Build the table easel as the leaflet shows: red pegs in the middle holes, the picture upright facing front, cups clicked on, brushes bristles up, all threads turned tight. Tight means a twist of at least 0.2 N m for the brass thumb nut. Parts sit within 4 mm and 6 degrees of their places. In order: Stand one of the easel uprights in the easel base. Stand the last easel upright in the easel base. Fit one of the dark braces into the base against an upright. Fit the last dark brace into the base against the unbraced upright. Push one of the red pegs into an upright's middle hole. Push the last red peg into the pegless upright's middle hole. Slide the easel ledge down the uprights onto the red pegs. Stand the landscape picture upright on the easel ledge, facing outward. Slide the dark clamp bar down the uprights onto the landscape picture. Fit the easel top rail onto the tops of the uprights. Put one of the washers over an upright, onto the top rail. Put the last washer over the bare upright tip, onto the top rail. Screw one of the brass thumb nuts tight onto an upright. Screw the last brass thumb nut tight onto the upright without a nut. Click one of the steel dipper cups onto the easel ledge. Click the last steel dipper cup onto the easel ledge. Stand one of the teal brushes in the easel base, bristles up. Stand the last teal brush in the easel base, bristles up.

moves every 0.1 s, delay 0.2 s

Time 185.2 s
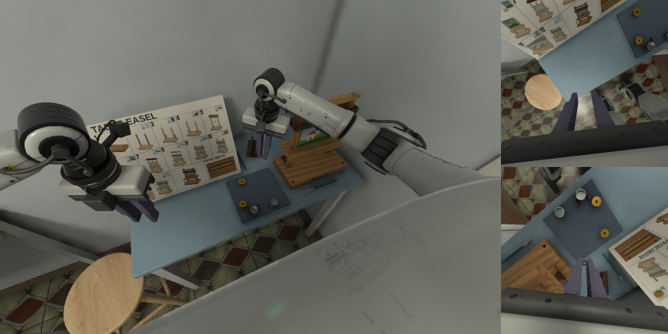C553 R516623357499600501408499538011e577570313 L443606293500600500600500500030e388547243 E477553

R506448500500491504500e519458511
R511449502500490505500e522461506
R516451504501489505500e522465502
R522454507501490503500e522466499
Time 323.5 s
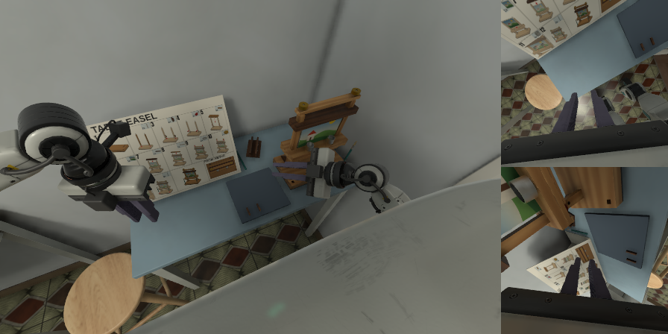C553 R523620338428553545489556418019e606596242 L443606293500600500600500500030e388547243 E477553

R474497493506486491500
R476497494506485491500
R477497496507485491500
R478497498507486491500
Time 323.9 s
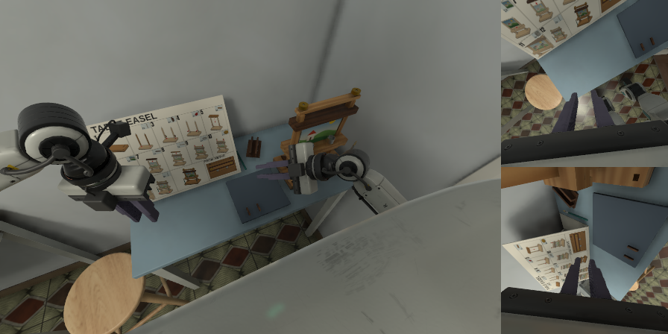C553 R510619335427559534515563424019e605596254 L443606293500600500600500500030e388547243 E477553

R481497499507487491500
R484499500507486490500
R487500501507486490500
R489500502507486491500
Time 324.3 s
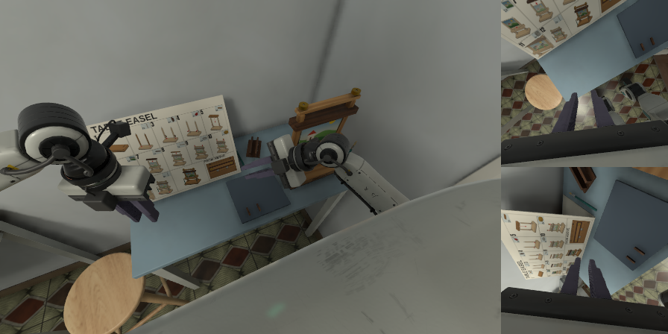C553 R501617334429566525540567437016e601596268 L443606293500600500600500500030e388547243 E477553

R491500503507486491500
R492500505507487490500
R493500507507487490500
R494500509507487490500
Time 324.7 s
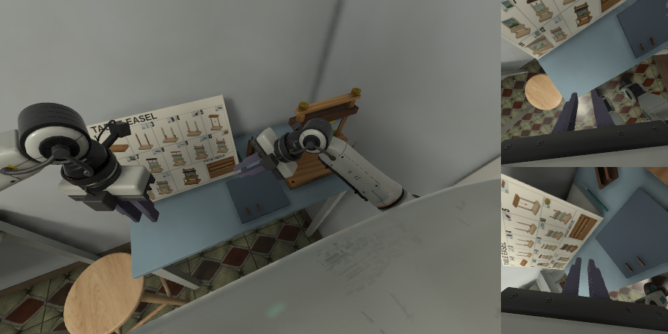C553 R496617335435574518562565456016e596593281 L443606293500600500600500500030e388547243 E477553

R498501510507487490500
R501502511507487489500
R503503512507488489500
R505503514507488489500
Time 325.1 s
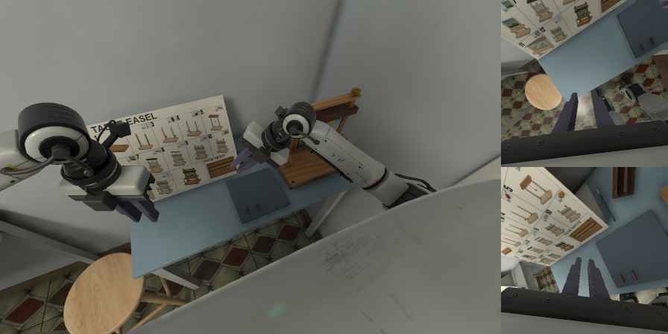C553 R493618339445582514579557477016e590589292 L443606293500600500600500500030e388547243 E477553

R506502516507488489500
R507502517507488489500
R509502519507488488500
R510502521507488488500
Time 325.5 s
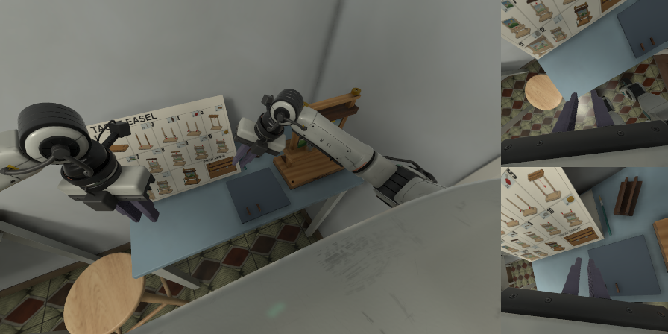C553 R495619345457589514590543499016e585584300 L443606293500600500600500500030e388547243 E477553

R512502521507488488500
R514502521507489488500
R516502523507489487500
R516504524506490487500
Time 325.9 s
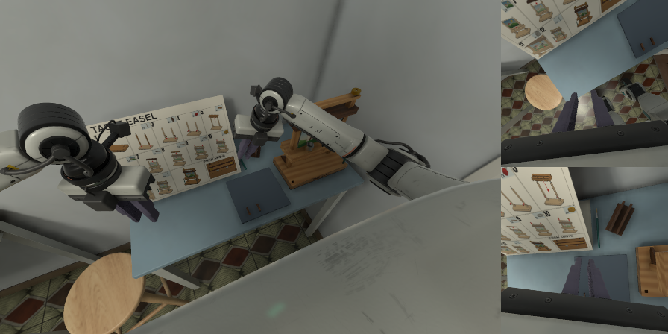C553 R500620354472594517595525520016e581578306 L443606293500600500600500500030e388547243 E477553

R510512527505492489500
R501522528504494492500
R492534523503497496500
R486543517
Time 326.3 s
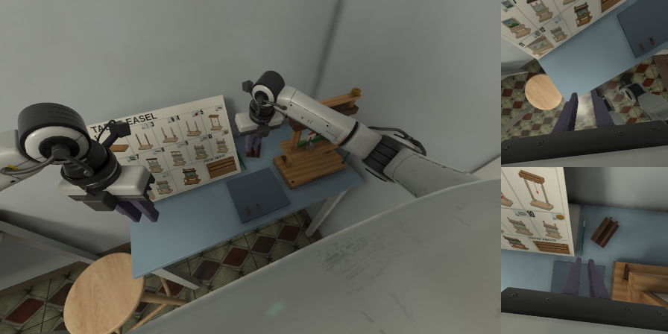C553 R506623365487597522593504536016e577573311 L443606293500600500600500500030e388547243 E477553

R484543510
R485536506
R491521503
R497507500
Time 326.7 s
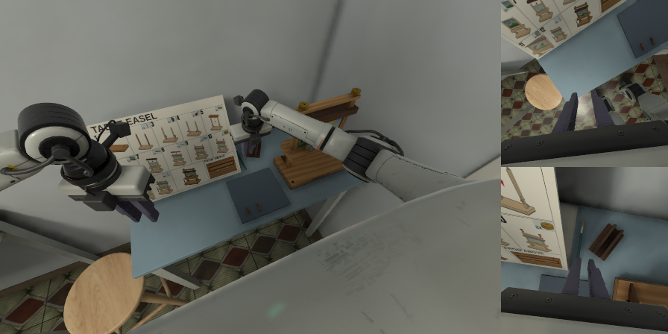C553 R501640373490597523592500539016e567575311 L443606293500600500600500500030e388547243 E477553

hold
R500500500500500500500
hold
hold
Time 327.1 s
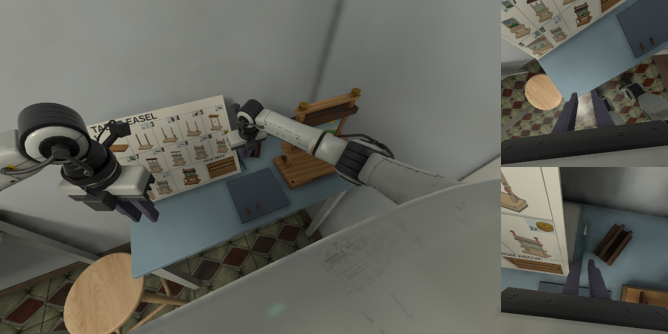C553 R499645374490597524592500539016e565577310 L443606293500600500600500500030e388547243 E477553

R497508501499500502500
R495515502498500504500
R496516503499500503500
R497513503500500502500
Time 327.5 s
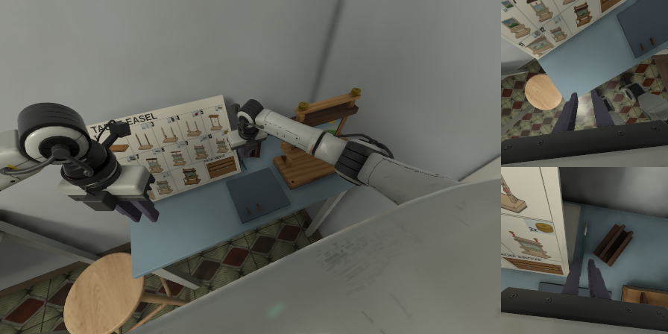C553 R499647374489597523592501539016e564577310 L443606293500600500600500500030e388547243 E477553

R498511502
R499509501
R499505501
hold
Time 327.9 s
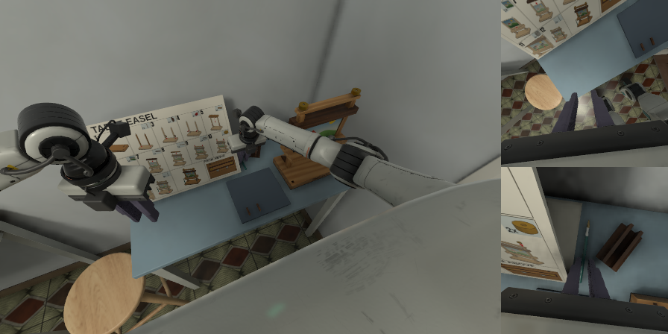C553 R497653375486596522592505539016e562578310 L443606293500600500600500500030e388547243 E477553

R500500500
R500500500500500500484
hold
hold
hold
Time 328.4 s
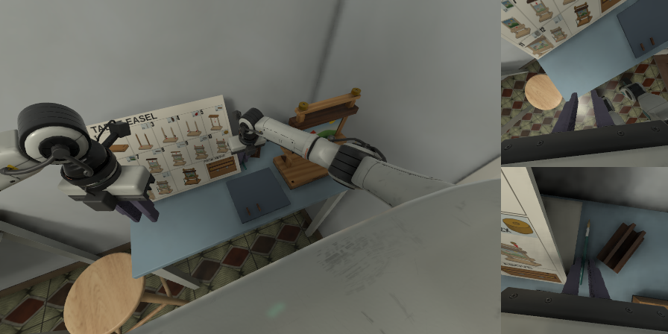C553 R497654376486596522592505539016e561578309 L443606293500600500600500500030e388547243 E477553

hold
hold
hold
hold
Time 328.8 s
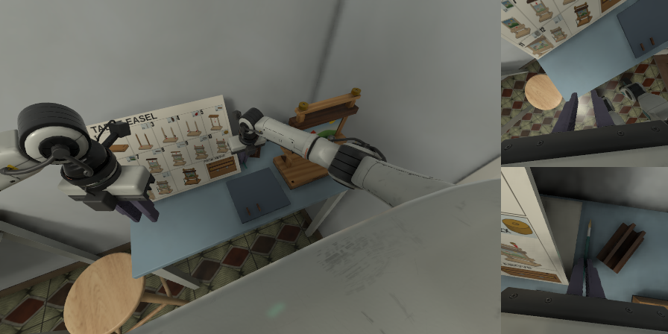C553 R497654376486596522592505539006e561578309 L443606293500600500600500500030e388547243 E477553

R503489499
R507476497
R511466496
R513461495e520494503
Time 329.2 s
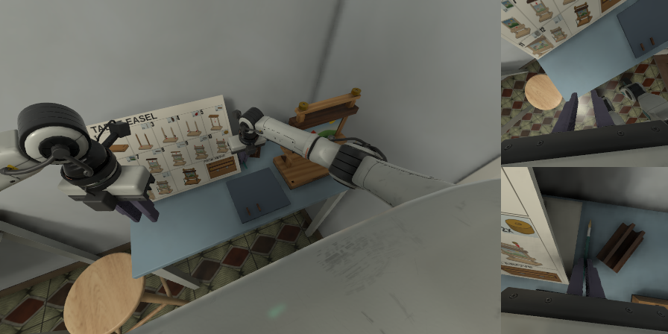C553 R498652375486596522592505539006e562578310 L443606293500600500600500500030e388547243 E477553

R515455494
R516451492
R515448491
R515448491
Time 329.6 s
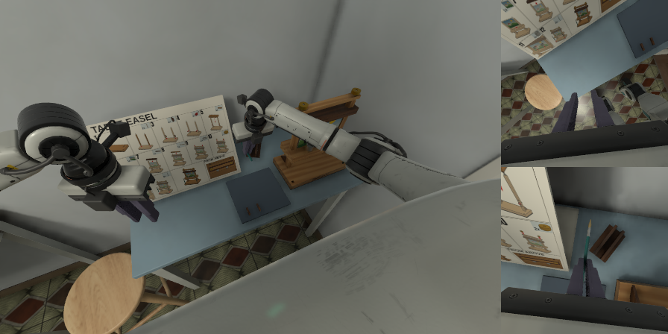C553 R503635373485596523592505539006e572575311 L443606293500600500600500500030e388547243 E477553

R514448489
R513448487
R513450485499499501500
R512451482499497503500
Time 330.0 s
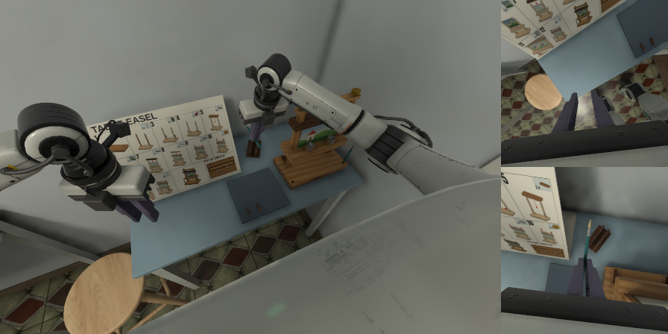C553 R510612369485596523592505539006e580568313 L443606293500600500600500500030e388547243 E477553

R509457477498493508500e524484499
R505464473497490512500e530488494
R503472472497489515500
R502479472497490516500
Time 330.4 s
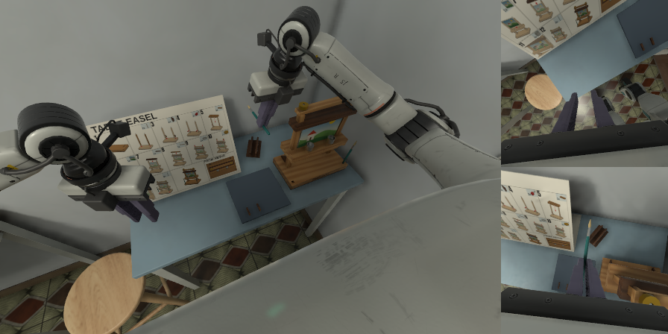C553 R515591360478595521589510544006e588561314 L443606293500600500600500500030e388547243 E477553

R504486472498492518500
R506492472499494518500e539510467
R508499477501496516500e537510463
R509505482503499514500e537505460
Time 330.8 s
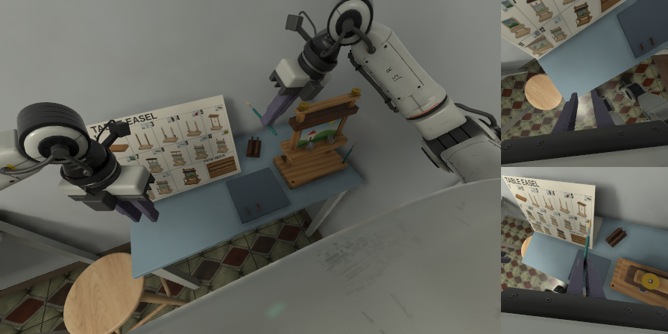C553 R516581348454587514577532555006e604561306 L443606293500600500600500500030e388547243 E477553

R508508485503500513500e536500459
R508511489504502510500
R508515493506503508500e525497462
R508517494506503508500e518504461
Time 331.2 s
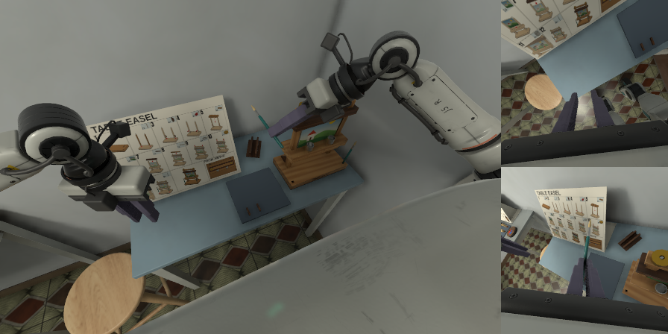C553 R520582339435574516566546559006e620563288 L443606293500600500600500500030e388547243 E477553

R509522496508505508500
R511530499511508508500
R513534501513510508500
R513534503514511507500
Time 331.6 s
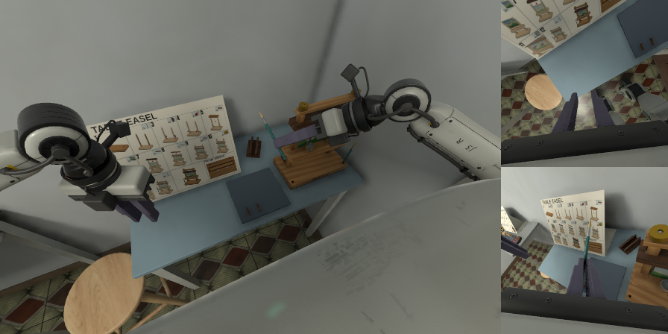C553 R523590336427563527564548560006e627567270 L443606293500600500600500500030e388547243 E477553

R512532506514511505500
R511529507514511504500
R510527507515511503500
R510527507515511502500
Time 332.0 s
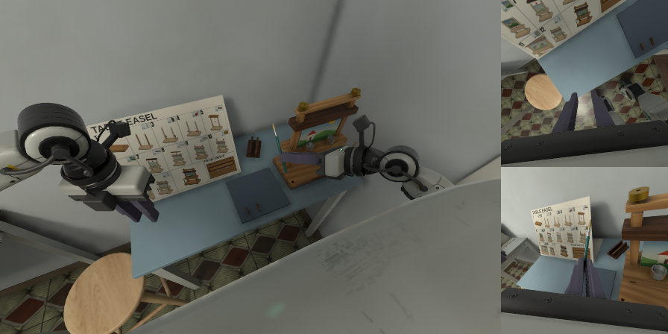C553 R529604338427546551568542560007e621582243 L443606293500600500600500500030e388547243 E477553

R509525507515511502500
R509524507515511502500
R510523508515512501500
R512521508515512500500
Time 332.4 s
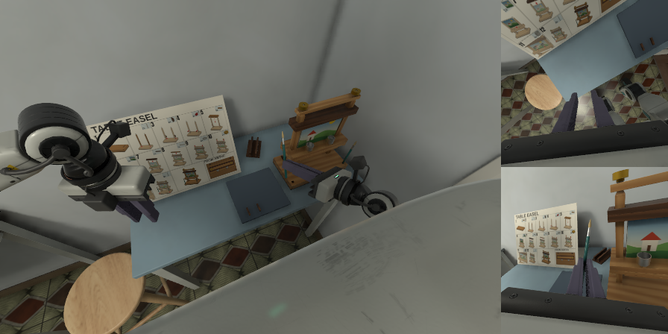C553 R533616341436529571576531556007e615586229 L443606293500600500600500500030e388547243 E477553

R511517506515512499500
R510514505515512499500
R510513504515512499500
R510512504515511499500
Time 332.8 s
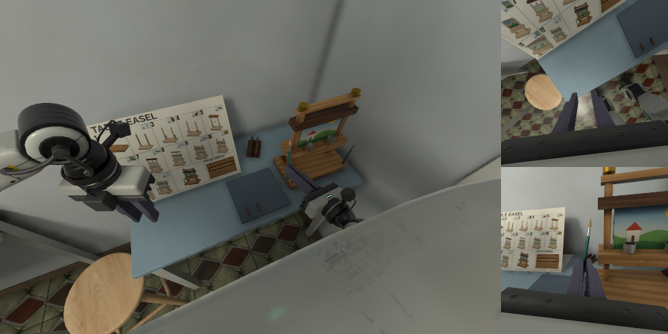C553 R538626344450510586586519548007e617585236 L443606293500600500600500500030e388547243 E477553

R509509502514511499500
R509506500514512499500
R509504499513512498500
R508502499512510498500
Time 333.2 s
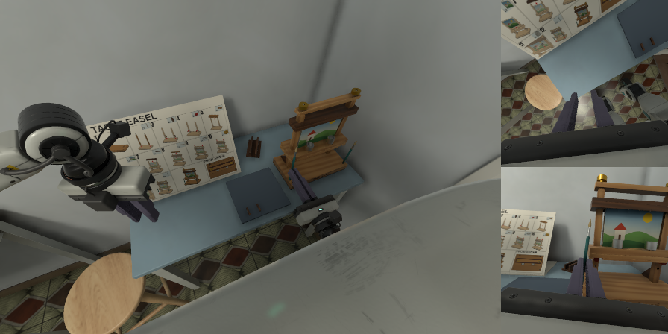C553 R542631345466490593593508535007e607594236 L443606293500600500600500500030e388547243 E477553

R505501499508506499500
R502501500
hold
hold
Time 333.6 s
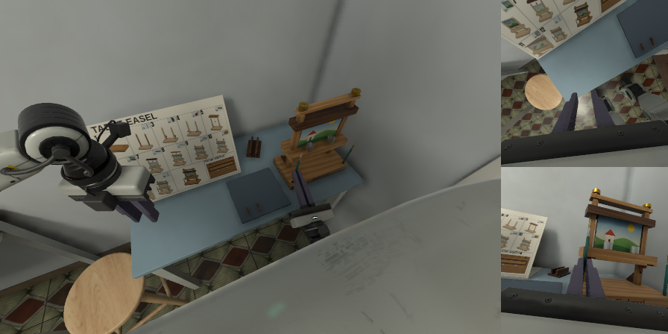C553 R545632344479474594598500522007e596601237 L443606293500600500600500500030e388547243 E477553

R501504499499501500500
R500507499
R500507499499500499500
R500506500
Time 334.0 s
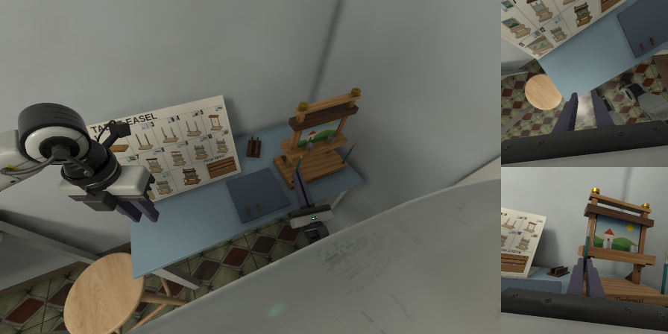C553 R546633344480475595598500521007e596601237 L443606293500600500600500500030e388547243 E477553

R500507500
R500507500
hold
hold
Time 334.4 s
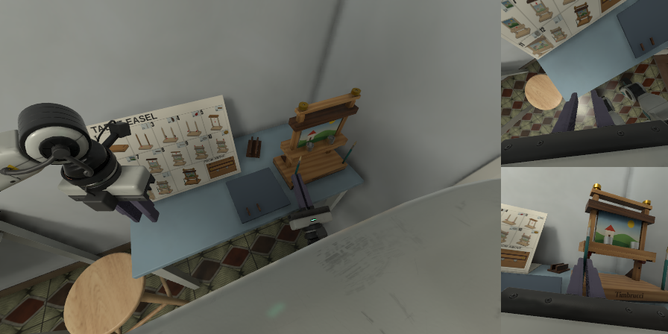C553 R545636344479475595598500521007e595601238 L443606293500600500600500500030e388547243 E477553

R500500500
hold
R500501500
R500505500
R500509500
R500511500
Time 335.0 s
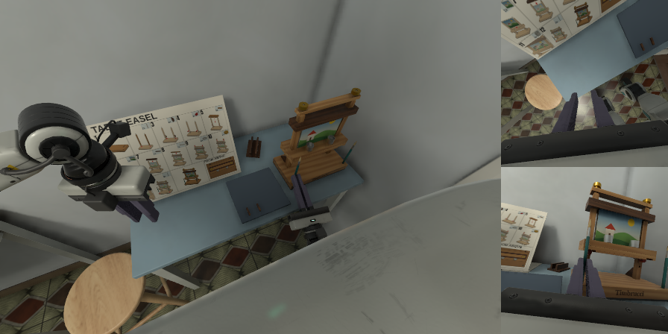C553 R545637344479476595598500521007e594602238 L443606293500600500600500500030e388547243 E477553

R500510500500500500515
R500506500
hold
hold
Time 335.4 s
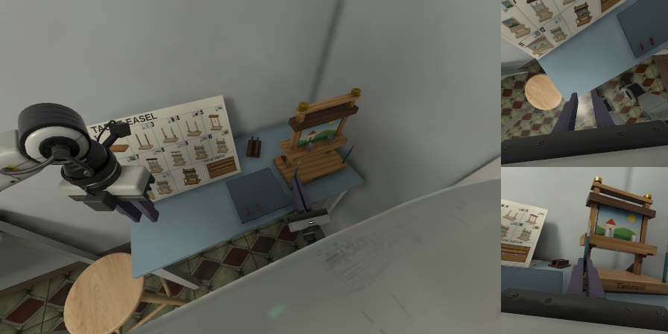C553 R546641344479475595598500521007e592603240 L443606293500600500600500500030e388547243 E477553

hold
hold
hold
R502498489
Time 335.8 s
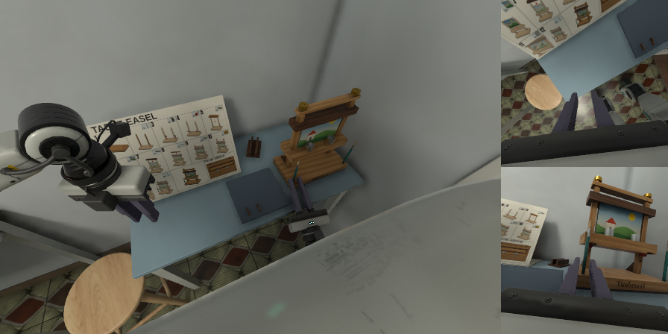C553 R545642344479475595598500521022e592603241 L443606293500600500600500500030e388547243 E477553

R505497478500500500507e507495482
R507498472e508494479
R507498470500500501519e508493481
R507500467e507492481
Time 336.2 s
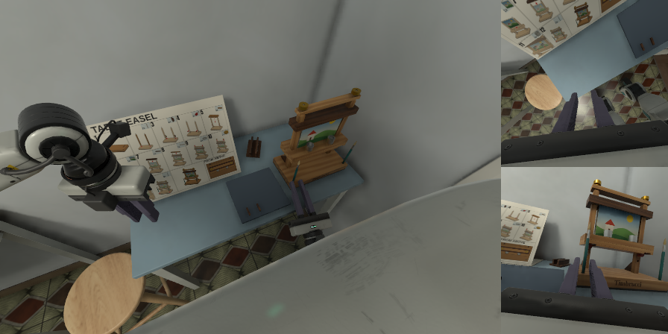C553 R546641341479476595598500521022e593602237 L443606293500600500600500500030e388547243 E477553

R507502466501500500516
R507502467
R506501472
R504501484
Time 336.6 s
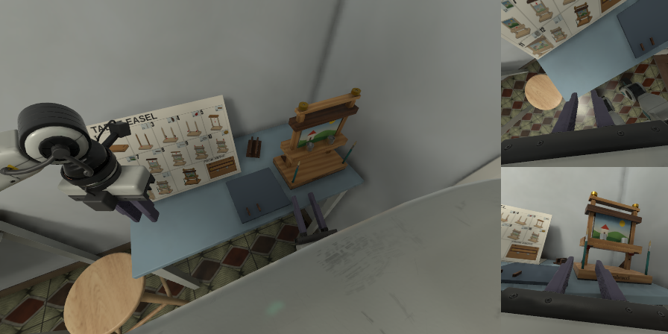C553 R550641325479476595598500521050e596599228 L443606293500600500600500500030e388547243 E477553

hold
hold
hold
hold
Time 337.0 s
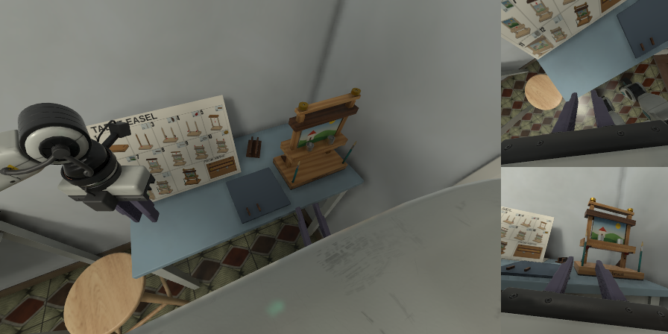C553 R552642317480475595598500521050e598597225 L443606293500600500600500500030e388547243 E477553

hold
hold
hold
hold
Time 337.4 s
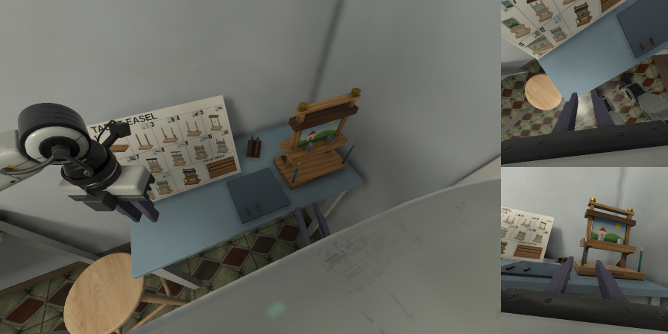C553 R551642317480475595598500521050e598597225 L443606293500600500600500500030e388547243 E477553

hold
hold
hold
hold
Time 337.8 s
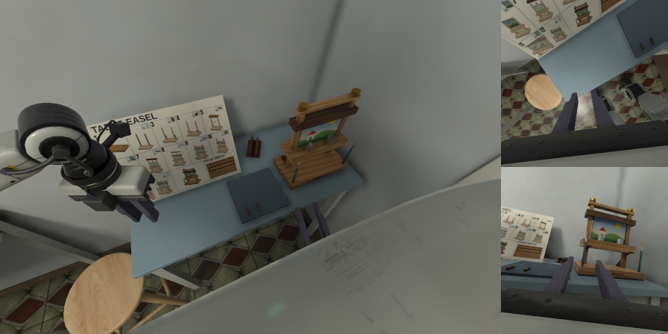C553 R551642317480475595598500521050e598597225 L443606293500600500600500500030e388547243 E477553

done
